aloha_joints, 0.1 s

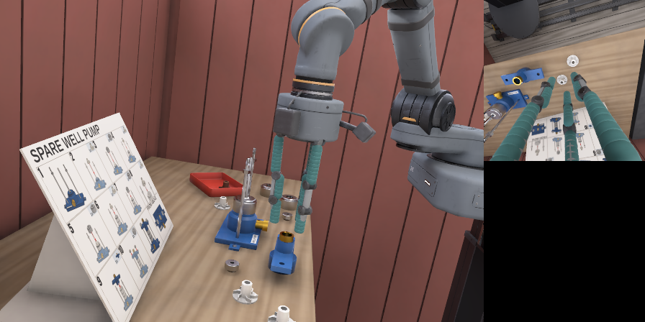R joints -30 -19 31 97 -17 62 3, 441 366 177, -1 -1 -100, -50 87 -1, 40. Torso joints 801. Base. Camera 461 1018 410, 11 -97 -23, -98 -14 13
[-0.530, -0.333, 0.535, 1.701, -0.291, 1.077, 0.052, 0.31, 0.801, 0.000, 0.000, 0.000]

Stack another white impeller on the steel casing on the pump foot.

[-0.561, -0.345, 0.649, 1.704, -0.241, 0.925, 0.136, 0.31, 0.801, 0.000, 0.000, 0.000]
